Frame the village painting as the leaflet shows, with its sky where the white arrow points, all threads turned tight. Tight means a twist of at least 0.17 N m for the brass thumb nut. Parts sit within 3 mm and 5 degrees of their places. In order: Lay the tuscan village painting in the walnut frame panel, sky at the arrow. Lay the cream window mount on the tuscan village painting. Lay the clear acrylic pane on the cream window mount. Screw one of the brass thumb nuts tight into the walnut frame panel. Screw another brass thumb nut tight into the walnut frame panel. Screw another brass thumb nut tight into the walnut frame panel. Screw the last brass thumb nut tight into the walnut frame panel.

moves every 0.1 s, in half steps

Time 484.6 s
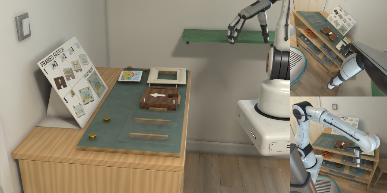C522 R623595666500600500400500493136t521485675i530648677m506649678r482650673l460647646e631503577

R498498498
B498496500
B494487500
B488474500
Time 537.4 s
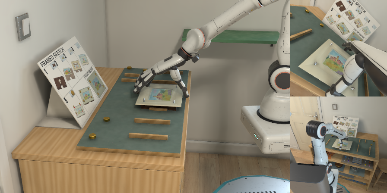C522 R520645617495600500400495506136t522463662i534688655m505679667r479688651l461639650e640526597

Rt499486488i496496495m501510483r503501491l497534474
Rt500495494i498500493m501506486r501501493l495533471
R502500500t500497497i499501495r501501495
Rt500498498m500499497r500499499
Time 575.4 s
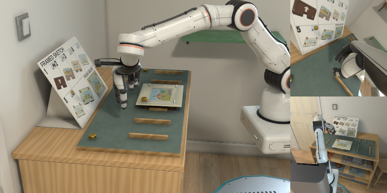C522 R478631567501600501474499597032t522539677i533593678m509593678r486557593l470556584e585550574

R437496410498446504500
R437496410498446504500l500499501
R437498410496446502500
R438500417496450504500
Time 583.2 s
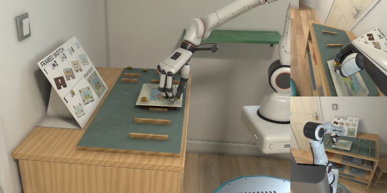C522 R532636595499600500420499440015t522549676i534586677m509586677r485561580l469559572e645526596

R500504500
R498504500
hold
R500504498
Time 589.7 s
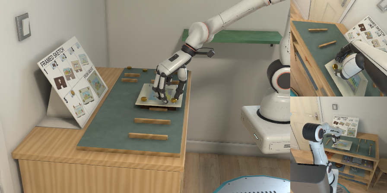C522 R528637595499600501406499466034t513538676i534593678m509593678r486557594l470556585e649527596

R482500461t509502500
R465498478t507507499
R460498506t504509499
R464498528t500510499
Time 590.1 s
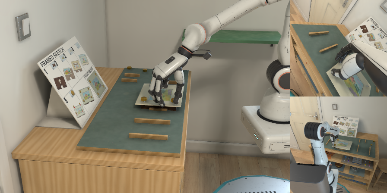C522 R523638588500600500406500466037t528535677i534593678m509593678r486557594l470556585e644526597

R478498543t496508499
R495498552t491504499
R518500541t489497500
R535502522t491493501
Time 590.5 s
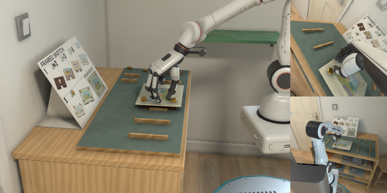C522 R522638597499600500406500466023t523548675i534593678m509593678r486557594l470556585e642526597

R540500496t495491502
R535500474t498491502
R520500457t503493502
R503500452t506497501
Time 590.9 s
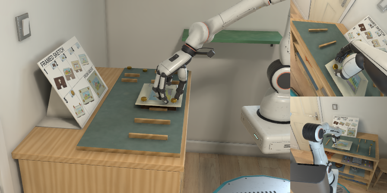C522 R528638593499600500406499466037t513535677i534593678m509593678r486557594l470556585e649527596

R482500463t508502500
R467500478t507506500
R460498506t504509499
R462498528t501511498
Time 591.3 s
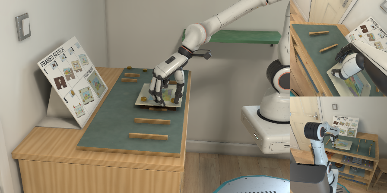C522 R525638588500600501406500466040t525531678i534593678m509593678r486557594l470556585e644526596

R476498543t496511498
R493498550t491509498
R510498545t483505499
R528498530t482495501
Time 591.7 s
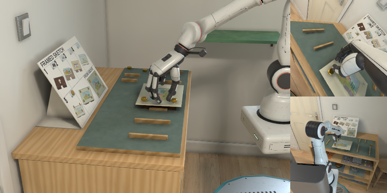C522 R522638596499600500406499467019t527552674i534593678m509593678r486557594l470556585e642526597

R540500500t488490502
R537500476t493489502
R522502459t499490502
R505502450t505492502
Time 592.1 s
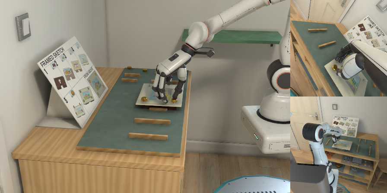C522 R528637594499600501406499466034t507538675i534593678m509593678r486557594l470556585e649527596

R482504457t509499502
R467502472t512506501
R473502487t513515500
R484498495t508519498
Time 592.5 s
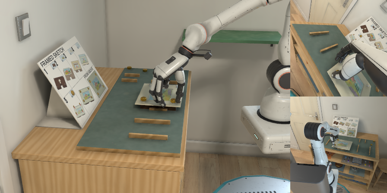C522 R525638588501600501406501466047t521525679i534593678m509593678r486557594l470556585e645526596

Rt505522497
Rt501512497
Rt498501499
Rt497495501
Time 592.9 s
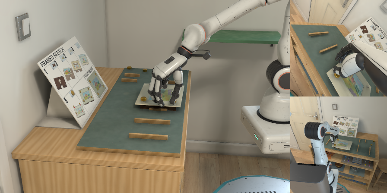C522 R524638587500600500406500466026t525546675i534593678m509593678r486557594l470556585e645526596

R493498510t497494501
R479498525t498496501
R476500539
R485500551t491499500
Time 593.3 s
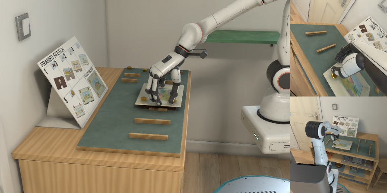C522 R521638590500600500406500466030t529541677i534593678m509593678r486557594l470556585e641526597

R507500548t491496500
R530500534t494494501
R540498508t499498500
R539498482t502500500
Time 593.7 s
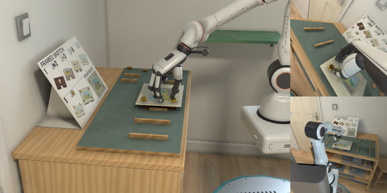C522 R525638598499600500406499466033t518539677i534593678m509593678r486557594l470556585e645526596

R528500463t503501500
R513502451t505502500
R492500454t506504500
R472498468t505507499
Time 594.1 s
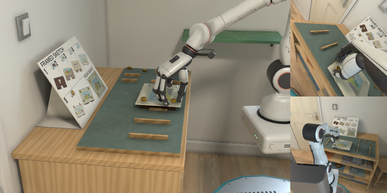C522 R528638590499600501406500466037t521535677i534593678m509593678r486557594l470556585e649527596

R458498494t502508499
R459500518
R470498538t497504499
R485498551t492504499
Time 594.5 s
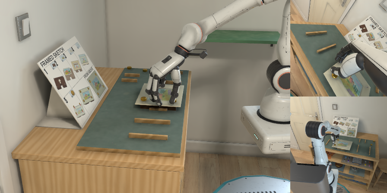C522 R521638591500600500406500466028t531543676i534593678m509593678r486557594l470556585e641526597

R505500550t490500500
R528500532t493496501
R540498508t498496501
R539498482
